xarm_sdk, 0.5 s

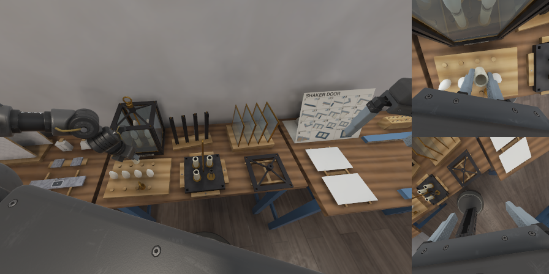R 428 -308 506, 0 0 -100, 0 -100 0, 110. L 398 442 144, 24 0 -97, -3 -100 0, 27. Base. Head 14 52. Camera 123 19 773, 60 15 -79, 25 -97 0
right.set_servo_cartesian([427.8, -308.2, 506.3, 180.0, 0.0, 0.0])
right.set_gripper_position(850)
left.set_servo_cartesian([398.4, 442.5, 144.1, -179.9, -14.1, -1.5])
left.set_gripper_position(207)
base.move(0.0, 0.0, 0.0)
head.move(14.3, 52.0)

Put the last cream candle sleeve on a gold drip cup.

right.set_servo_cartesian([427.5, -308.3, 506.2, 180.0, 0.0, 0.0])
left.set_servo_cartesian([409.4, 302.8, 188.5, -180.0, -13.9, -1.5])
left.set_gripper_position(190)
base.move(-0.1, 0.0, 0.0)
